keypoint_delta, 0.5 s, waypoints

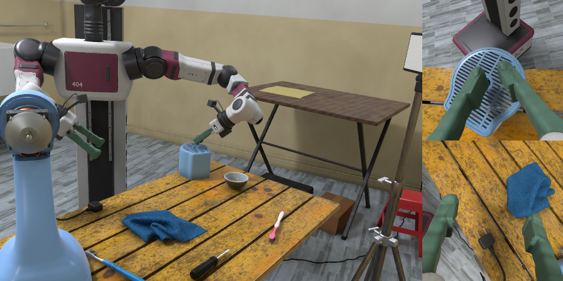R -298 379 1038, 76 64 12, 15 0 -99, 78. L -13 438 1351, -68 67 30, 40 0 92, 14. Camera 568, 2 31 95, 100 -7 0

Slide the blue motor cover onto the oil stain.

R500500500 L499525506499501500499501500
